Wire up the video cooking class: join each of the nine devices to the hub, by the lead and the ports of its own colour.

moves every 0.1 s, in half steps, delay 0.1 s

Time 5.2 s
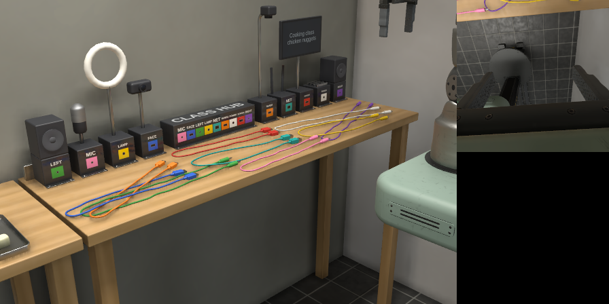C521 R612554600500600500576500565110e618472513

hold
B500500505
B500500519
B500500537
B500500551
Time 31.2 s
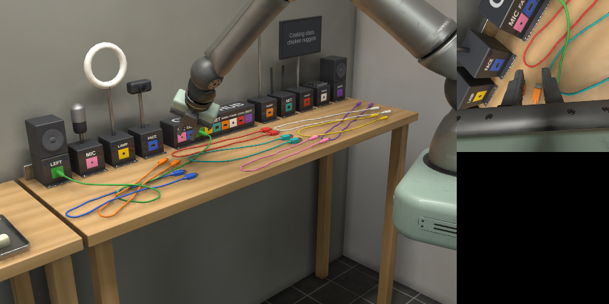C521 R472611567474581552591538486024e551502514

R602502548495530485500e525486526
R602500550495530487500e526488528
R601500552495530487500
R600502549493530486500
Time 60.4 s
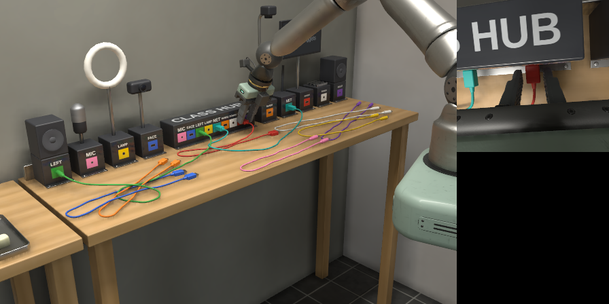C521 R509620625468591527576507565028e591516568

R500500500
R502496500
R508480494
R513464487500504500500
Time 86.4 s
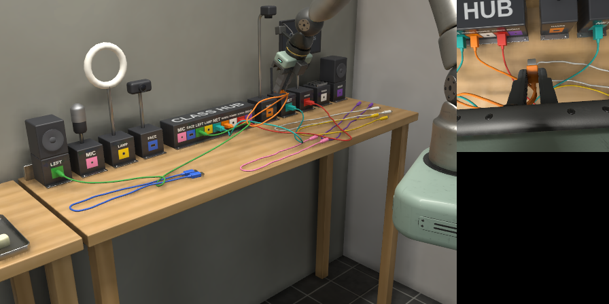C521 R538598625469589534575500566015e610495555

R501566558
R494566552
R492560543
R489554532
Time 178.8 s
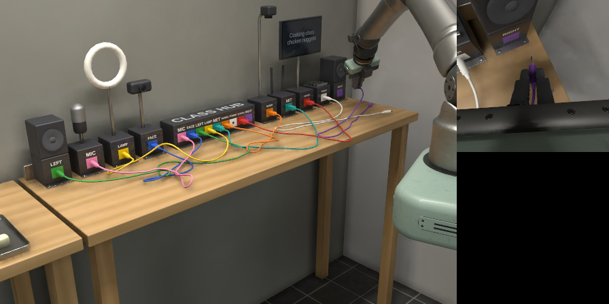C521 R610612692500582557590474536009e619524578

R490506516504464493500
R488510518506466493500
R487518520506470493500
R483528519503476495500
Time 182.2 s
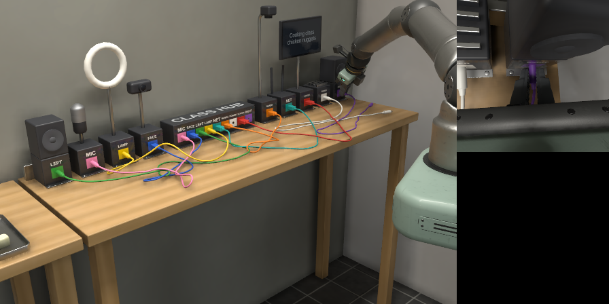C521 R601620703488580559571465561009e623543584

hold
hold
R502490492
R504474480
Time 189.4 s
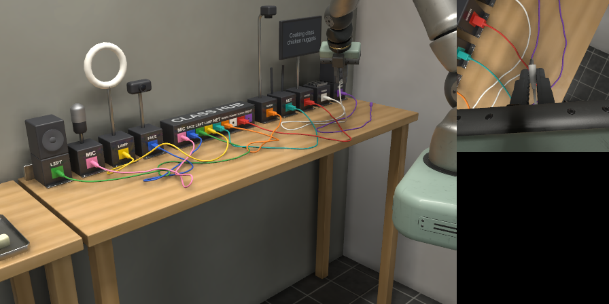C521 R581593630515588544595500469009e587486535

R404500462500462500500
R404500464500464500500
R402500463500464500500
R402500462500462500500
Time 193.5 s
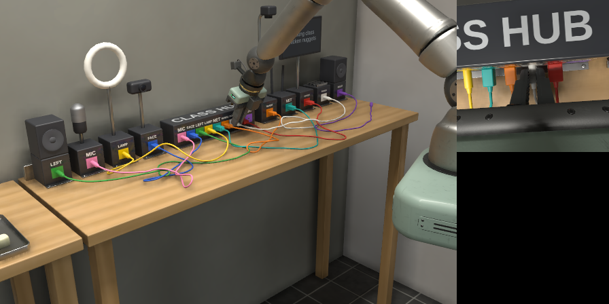C521 R503620620470589535576500565009e570509552

R500498498500500500510
R500498498500500500506
hold
hold
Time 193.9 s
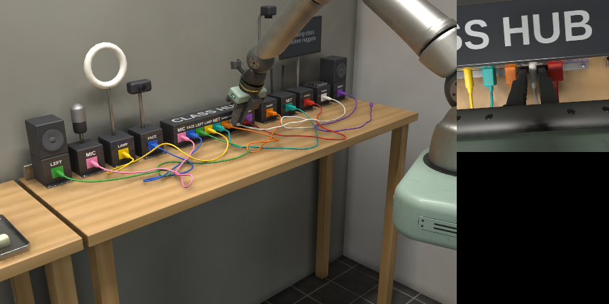C521 R503620619470589535576500565015e571509552

R502498500e507498504
R510482494e515484497
R521462490500502500504e522468484
R547456509500512500500e528464484
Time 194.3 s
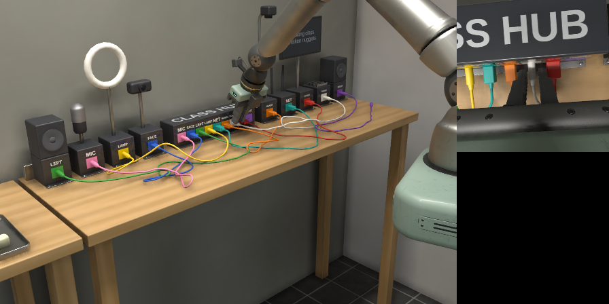C521 R504617619470589535576500565015e572508552

R576466534500524500500e531468489
R594480548500526500500
R599492553500524500500
R600500555500522500500
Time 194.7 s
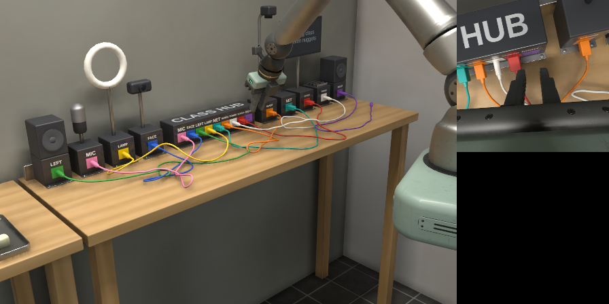C521 R521611626476588540586500552019e579501550

R600500555500522500500
R599498553500520500500
R601500553500520500500
R598500555500522500500
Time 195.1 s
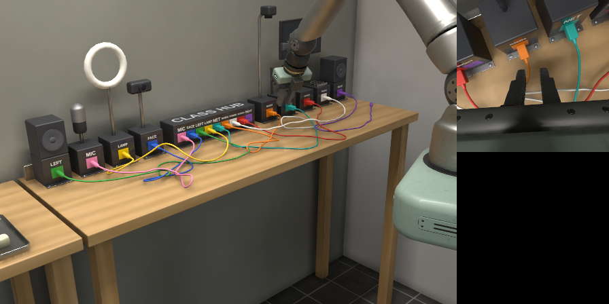C521 R543611639482589543593500537019e587500553

R598500555500522500500
R598500555500520498500
R601502553500520498500
R597500553500520500500
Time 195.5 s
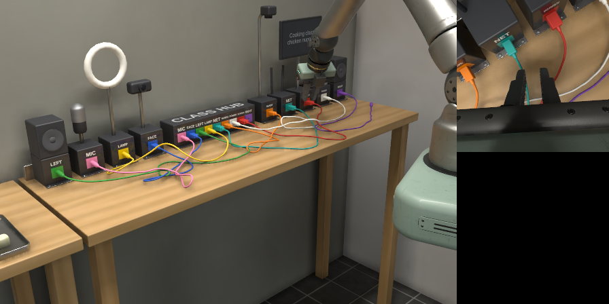C521 R565611651490589545598500522019e595501558

R598500555500522500500
R598500555502522500500
R598500555502520500500
R600498555500520500500
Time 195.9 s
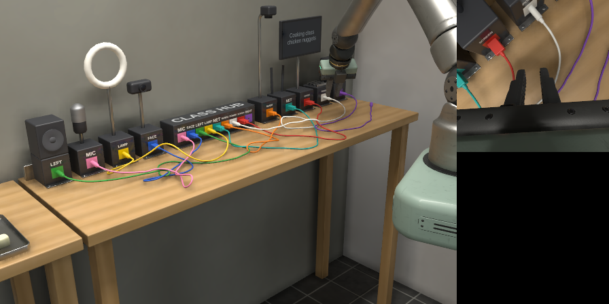C521 R589611665498588547600500504019e605506565

R599500553500522500500
R595502552500522500500e539534527
R593506552500520498500
R586520546500520498500
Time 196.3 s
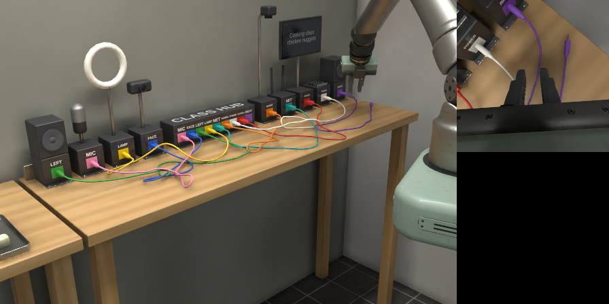C521 R608611676505589546599500490019e611512570

R573528539502520500500
R553530530502518500500
R536524521500512500500
R514514509500506500500
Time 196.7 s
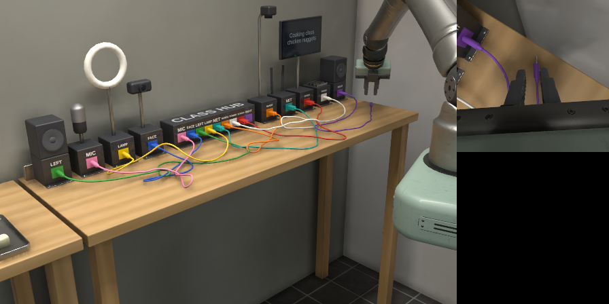C521 R622617684511588545597500476019e616522576

hold
hold
hold
hold
R500512500
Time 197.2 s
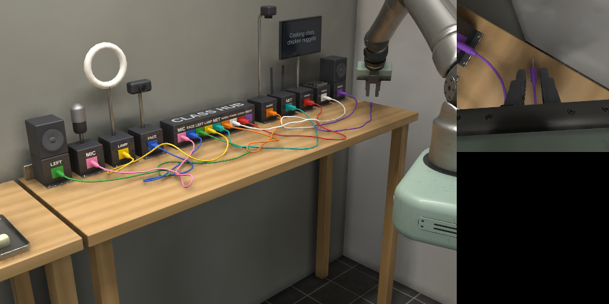C521 R623618684512588545597500474019e616524578

R500526500500502500500
R500532500
R498530500500502500500
R500526498
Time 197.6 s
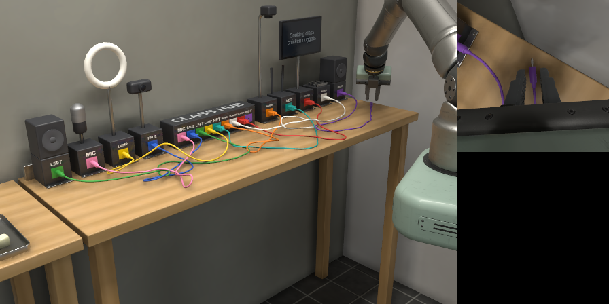C521 R623622684512588545596500473019e615527579

R500518500
R500508500
hold
hold
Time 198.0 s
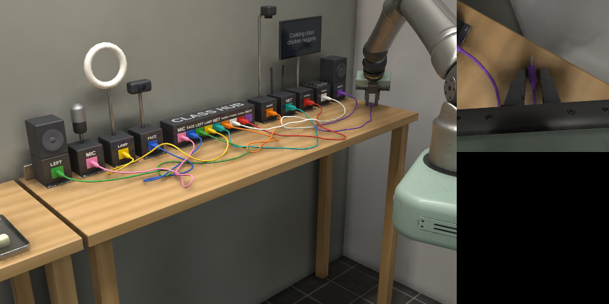C521 R623627684513588545596500473019e615529580

R500500500500500500480
hold
hold
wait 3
R500478500500498500500
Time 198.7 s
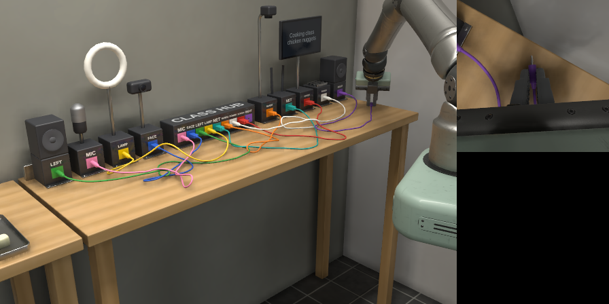C521 R623627684513588545596500473009e615529580

R501452496500494500500
R500428484500492500500
R496414470500492500500
R492406461500492500500
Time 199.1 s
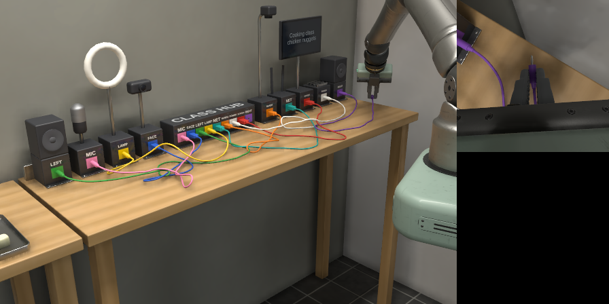C521 R623617683511588546597500476009e616522576

R490406455498490500500
R473418449498486500500
R452436442500484500500
R429466441500480500500
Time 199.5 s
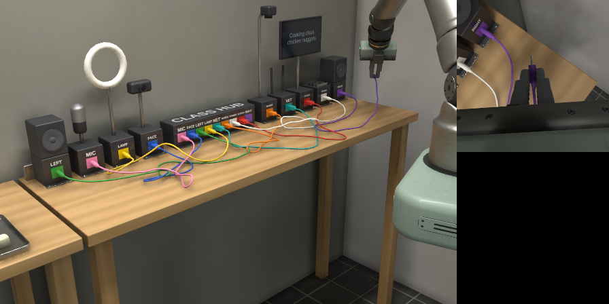C521 R620597673507588546599500484009e618505565

R415488442498478500500
R406500442498476500500
R406500444498476500500
R408500444498476502500e488476473
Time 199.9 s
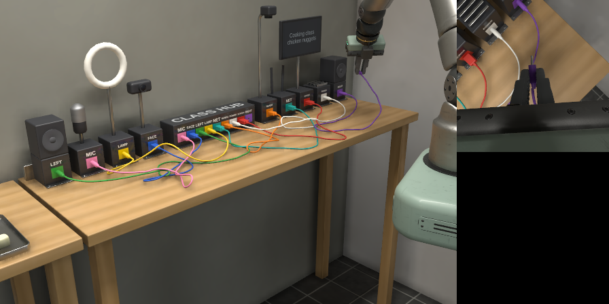C521 R602593660500588547600500501009e613494555

R406502442500476502500e488478473
R408500442500476500500e481480473
R406500442498476500500e479484475
R406500442498476500500e479486477
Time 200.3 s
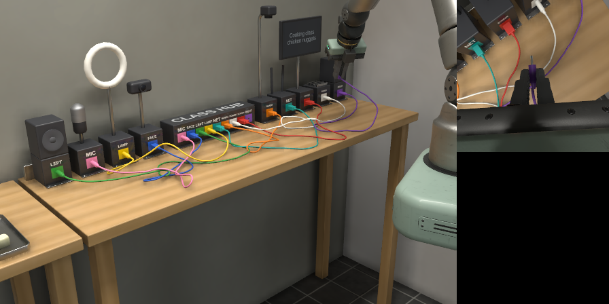C521 R580593645490589545598500521009e608489547

R406500442500476500500
R408500442500478500500
R408502442498478502500
R406500444498476502500
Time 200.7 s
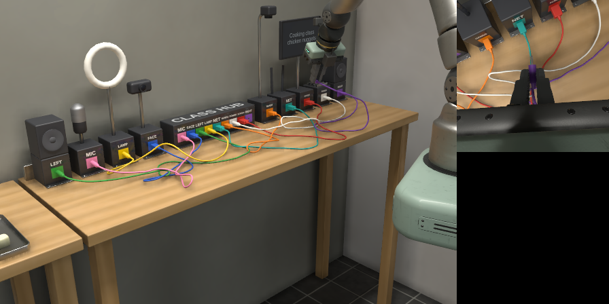C521 R562593633484589543593499536009e604487544

R408502444500476500500
R410514453500478500500
R413528466500480500500
R425546489500484500500
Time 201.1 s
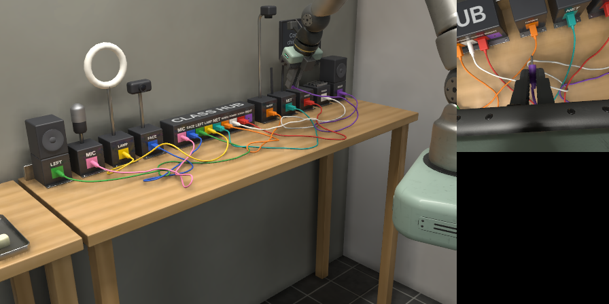C521 R542594621476589539585500552009e598486541

R437560506500488500500
R447568515500490502500
R451568516500490502500
R459562517500492500500
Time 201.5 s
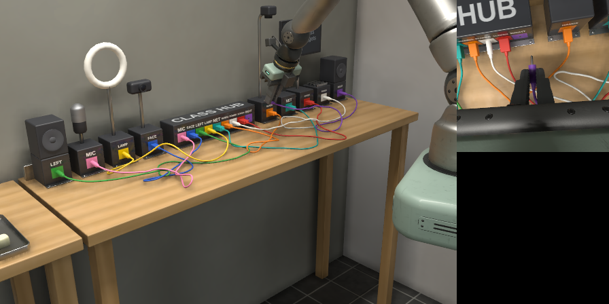C521 R527606621473589536580500560009e589495549

R469554518500494500500
R480542514
R489530512500498500500
R494514507
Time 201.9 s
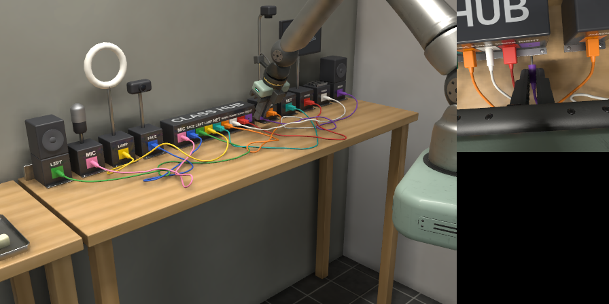C521 R520619624471589534577500564009e583505556

hold
R500498500502500500500
hold
hold
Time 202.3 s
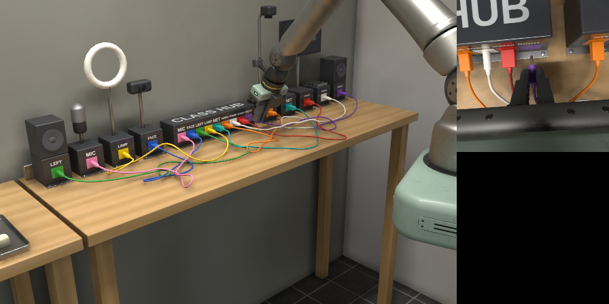C521 R519620625471589535576500565009e582506557

hold
R497502503
R492502508
R490500510
R492498510500498500500
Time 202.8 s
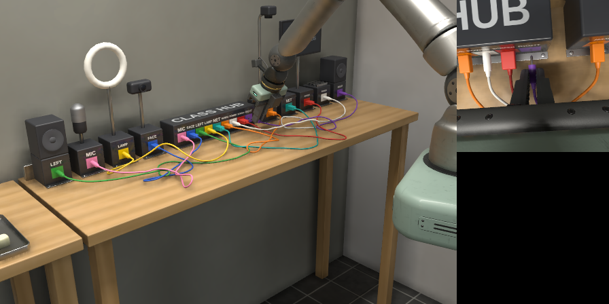C521 R518621626471589535576500565009e581507557

R492500510
R491500514
R489500514
R485500519502500502500
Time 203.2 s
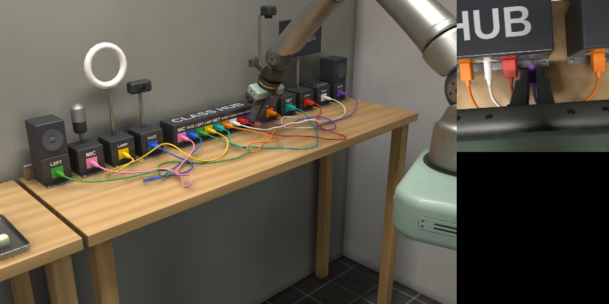C521 R517620628471589534576500565009e581509559

R483500519503500503500
R483502523
hold
R486500515
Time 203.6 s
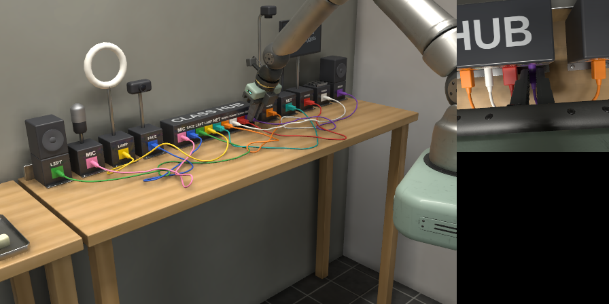C521 R515621630471590534576500565009e581511560

hold
hold
R492500510
R494500507
R500500502503500503500
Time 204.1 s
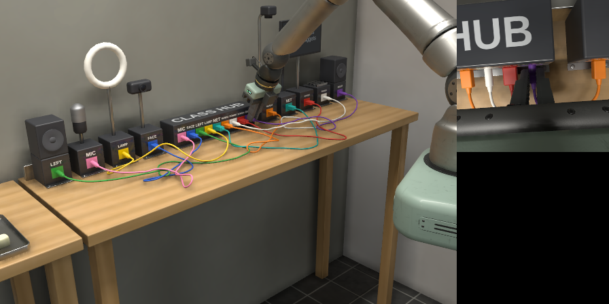C521 R515621630471590534576500565009e580511560

R500500500
R500500498500500500500
R500498498500500500500
hold
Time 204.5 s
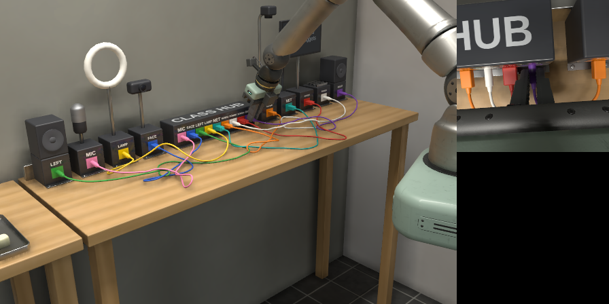C521 R515621630471589535576500565009e580510559

hold
R502498498500500500510
R502498498500500500507
hold
R500500500
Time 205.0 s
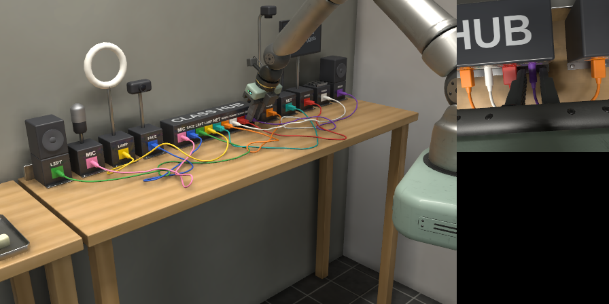C521 R515620630470589535576500565016e580510559

R503492497
R508476490
R518458475498500500508
R526448457497500497500
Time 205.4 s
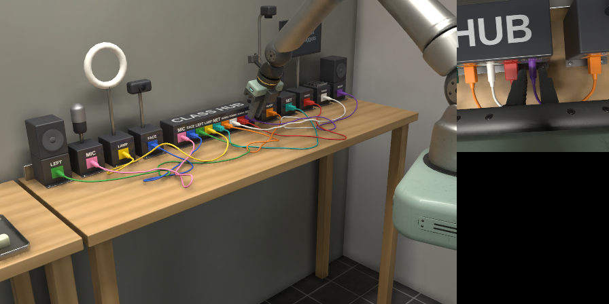C521 R517617628470589535576500565016e582508558

R534444442495500495517e536440459
R536444430493500494500e539440453
R541446427491500494511
R538446424491500494500
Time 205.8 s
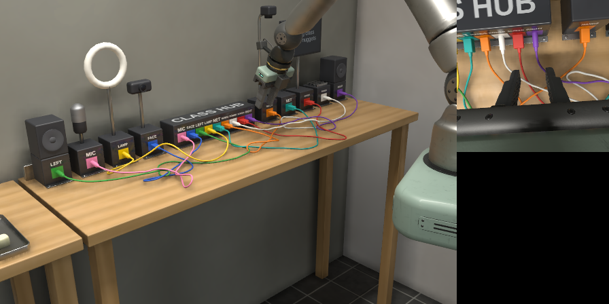C521 R525603613474592530576500565046e591492546

R539446427491500494510
R536450430493500494500
R529460443493500494504
R519472461
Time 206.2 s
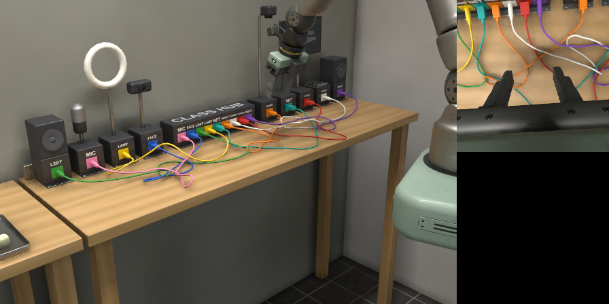C521 R533593600477594527576500565060e597484536

R513484480497500497500
R504494491
hold
hold
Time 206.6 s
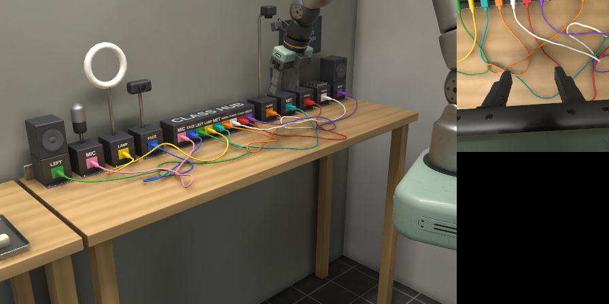C521 R535590596479595525576500565060e600481531

hold
hold
hold
hold
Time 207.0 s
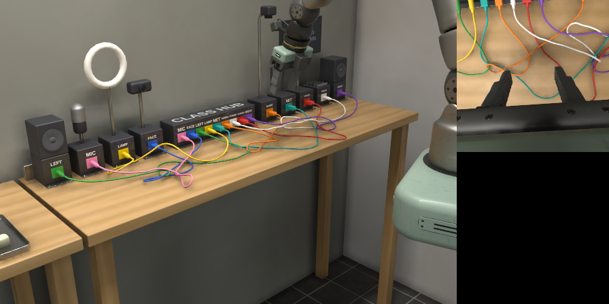C521 R535590596479595525576500565060e600481531

hold
hold
hold
hold
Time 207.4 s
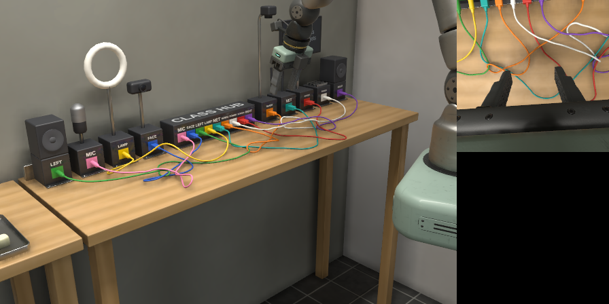C521 R535590596479595525576500565060e600481531

done
